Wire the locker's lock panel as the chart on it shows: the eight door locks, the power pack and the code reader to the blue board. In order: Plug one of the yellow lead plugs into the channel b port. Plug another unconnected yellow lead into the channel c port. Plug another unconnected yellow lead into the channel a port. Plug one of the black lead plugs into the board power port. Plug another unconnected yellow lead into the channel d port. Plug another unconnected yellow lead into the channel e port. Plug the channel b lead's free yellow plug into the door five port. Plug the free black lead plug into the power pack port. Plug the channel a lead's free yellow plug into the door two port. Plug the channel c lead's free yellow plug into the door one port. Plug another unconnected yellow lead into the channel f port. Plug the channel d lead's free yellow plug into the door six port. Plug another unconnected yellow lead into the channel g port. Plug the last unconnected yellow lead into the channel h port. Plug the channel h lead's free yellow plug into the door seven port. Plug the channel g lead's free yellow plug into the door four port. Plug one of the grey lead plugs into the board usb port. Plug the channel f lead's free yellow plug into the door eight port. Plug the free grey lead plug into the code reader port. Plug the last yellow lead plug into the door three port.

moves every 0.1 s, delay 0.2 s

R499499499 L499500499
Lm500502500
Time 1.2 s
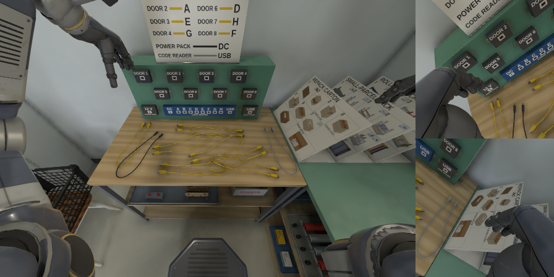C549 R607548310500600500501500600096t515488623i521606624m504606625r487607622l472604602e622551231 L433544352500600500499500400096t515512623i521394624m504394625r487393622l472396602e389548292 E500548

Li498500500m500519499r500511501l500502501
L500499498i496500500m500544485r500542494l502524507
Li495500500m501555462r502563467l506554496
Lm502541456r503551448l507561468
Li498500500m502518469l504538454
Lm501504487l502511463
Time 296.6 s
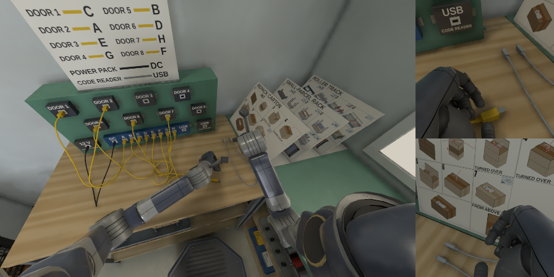C549 R533618354463575555591516539014t517527606i517567608m506543574r490541566l478539560e559630269 L508652342549585519527506404011t517472607i517434608m506456575r490459566l479461559e423624266 E491548

hold
hold
L498499500
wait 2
L500500499
L500502502499499501500
L501505505498499502500
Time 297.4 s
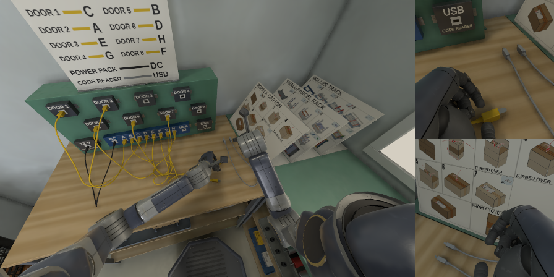C549 R533618354463575555591516539014t517527606i517567608m506543574r490541566l478539560e559630269 L508652342550585519528505404011t517472607i517434608m506456575r490459566l479461559e423624266 E491548

L501509508498499502500
L500512509498498503500
L500514506
L500514502
L499510499
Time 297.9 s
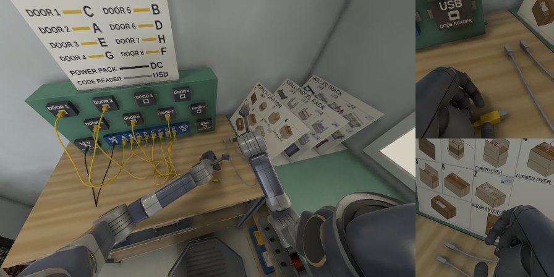C549 R533618354463575555591516539014t517527606i517567608m506543574r490541566l478539560e559630269 L508658346545587517530503405011t517472607i517434608m506456575r490459566l479461559e426622270 E491548

L499506499t500496500i500504500
L500503499t500495500i501505500
L500501499i501505500
Li501505500
L499500499t500499500i500505500
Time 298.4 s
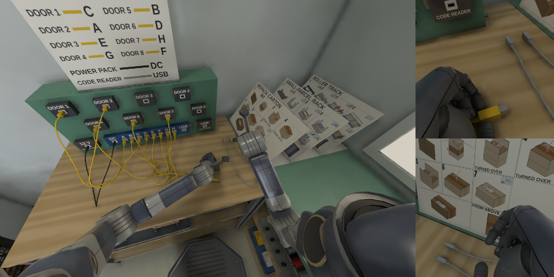C549 R533618354463575555591516539014t517527606i517567608m506543574r490541566l478539560e559630269 L508662346546587517530503405005t517468607i518438608m506456574r490459566l479461559e426623269 E491548

Lt500499500i500505500
Lt500498498i500503498m500500499
Lt501490494i502510493m500500497r500500498l500500498
Lt503482489i504517488r500500497
Lt503480488i504518487m500500497l501500497
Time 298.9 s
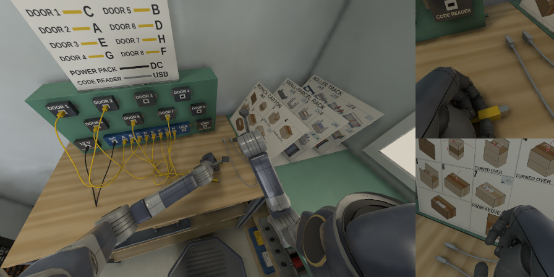C549 R533618354463575555591516539014t517527606i517567608m506543574r490541566l478539560e559630269 L508662346545587517530503405002t517467606i518442608m507456573r490459565l479461559e426623269 E491548

L500498499t503478487i505520487m500500497r500500497
L500495499m500500497r500500497l501499498
L500490499m500500497l501499498e497496505
L498482500499499498500t502478486i505520486m500500497r500500497l500500498
L495475502498497496500i505520485m500500497l500500498
